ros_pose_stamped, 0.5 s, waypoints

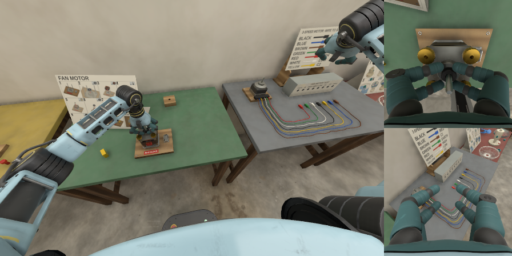R 523 -609 1239, 47 -67 -57, -82 -58 0, 28, tips 18 -22 131, 19 22 131, -19 22 131, -19 -23 131. L 534 144 925, 0 0 -100, 0 -100 0, 12, tips 19 14 108, 19 -14 108, -19 -14 108, -19 14 108. Base. Camera 127 -15 1445, 60 -10 -79, -17 -99 0
right_pose: {position: {x: 0.5225, y: -0.6094, z: 1.2394}, orientation: {x: 0.787, y: -0.408, z: 0.411, w: 0.213}}
right_gripper: {position: 0.0283}
right_thumb: {thumb_x: 0.0184, thumb_y: -0.0222, thumb_z: 0.1309}
right_index: {index_x: 0.0186, index_y: 0.0223, index_z: 0.1312}
right_middle: {middle_x: -0.0186, middle_y: 0.0223, middle_z: 0.1306}
right_ring: {ring_x: -0.0186, ring_y: -0.0226, ring_z: 0.1308}
left_pose: {position: {x: 0.5336, y: 0.1443, z: 0.9248}, orientation: {x: 1.000, y: 0.000, z: -0.001, w: 0.002}}
left_gripper: {position: 0.0122}
left_thumb: {thumb_x: 0.0186, thumb_y: 0.0141, thumb_z: 0.1085}
left_index: {index_x: 0.0186, index_y: -0.0143, index_z: 0.1084}
left_middle: {middle_x: -0.0186, middle_y: -0.0141, middle_z: 0.1083}
left_ring: {ring_x: -0.0186, ring_y: 0.0140, ring_z: 0.1082}
base: {forward: 0.0000, left: 0.0000, turn_left: 0.000}

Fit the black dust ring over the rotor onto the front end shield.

right_pose: {position: {x: 0.5228, y: -0.6092, z: 1.2393}, orientation: {x: 0.787, y: -0.408, z: 0.411, w: 0.214}}
right_gripper: {position: 0.1117}
right_thumb: {thumb_x: 0.0183, thumb_y: -0.0653, thumb_z: 0.1316}
right_index: {index_x: 0.0186, index_y: 0.0656, index_z: 0.1317}
right_middle: {middle_x: -0.0186, middle_y: 0.0664, middle_z: 0.1313}
right_ring: {ring_x: -0.0186, ring_y: -0.0656, ring_z: 0.1315}
left_pose: {position: {x: 0.5337, y: 0.1443, z: 0.9244}, orientation: {x: 1.000, y: 0.000, z: -0.002, w: 0.002}}
left_gripper: {position: 0.0143}
left_thumb: {thumb_x: 0.0186, thumb_y: 0.0156, thumb_z: 0.1096}
left_index: {index_x: 0.0186, index_y: -0.0152, index_z: 0.1089}
left_middle: {middle_x: -0.0186, middle_y: -0.0150, middle_z: 0.1087}
left_ring: {ring_x: -0.0186, ring_y: 0.0148, ring_z: 0.1086}
base: {forward: 0.0000, left: -0.0001, turn_left: 0.000}
